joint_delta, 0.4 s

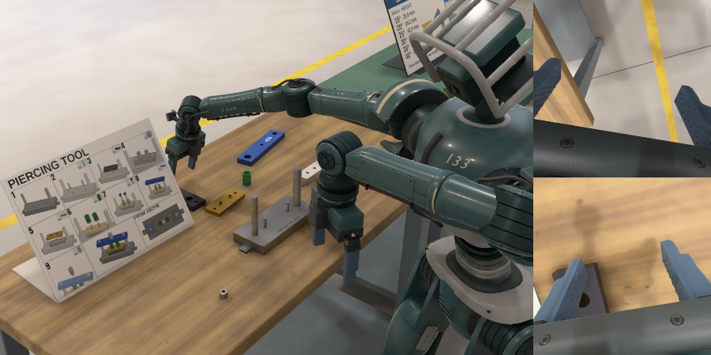R joints 71 65 -83 36 -94 65 32, 464 -707 48, 13 -20 -97, -86 -51 -1, 72. L joints 127 34 -107 107 -60 87 -113, 401 116 299, 0 0 -100, 0 100 0, 110. Torso joints 464. Base. Camera 874 1005 1052, -31 -80 -51, -93 36 0

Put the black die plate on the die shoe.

R509489501510509549518522
